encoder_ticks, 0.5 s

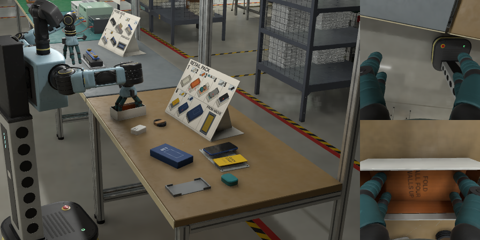R joints 98 30 -105 104 94 -77 71, 437 -75 25, 0 0 -100, 100 2 0, 102, tips 19 -59 132, 19 59 132, -19 59 131, -19 -59 132. L joints -37 87 66 123 104 -115 123, 330 387 198, 0 0 -100, 0 -100 0, 112, tips 19 66 131, 19 -66 131, -19 -66 131, -19 66 131. Torso joints 594. Base. Camera -647 -2248 962, 50 78 -38, 84 -54 1
3165,2391,849,3231,3121,1166,2858,102,19,-59,132,19,59,132,-19,59,131,-19,-59,132,1622,3034,2800,3443,3231,736,3448,112,19,66,131,19,-66,131,-19,-66,131,-19,66,131,594,0,0,2048

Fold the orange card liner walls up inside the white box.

3151,2386,841,3229,3105,1179,2863,102,19,-58,132,19,58,132,-19,59,131,-19,-58,132,1621,3035,2799,3442,3231,737,3448,112,19,66,131,19,-66,131,-19,-66,131,-19,66,131,594,0,0,2048
